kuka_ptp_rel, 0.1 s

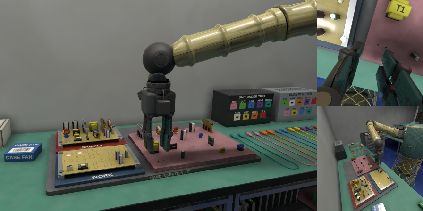R joints 119 39 59 109 108 73 76, 701 -136 91, 0 0 -100, -24 -97 0, 34. Torso joints 570. Camera 144 251 359, 80 -56 -23, -57 -82 3

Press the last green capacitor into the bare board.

PTP_REL {A1 0.65, A2 2.26, A3 -0.81, A4 0.92, A5 -0.52, A6 0.33, A7 -1.26}
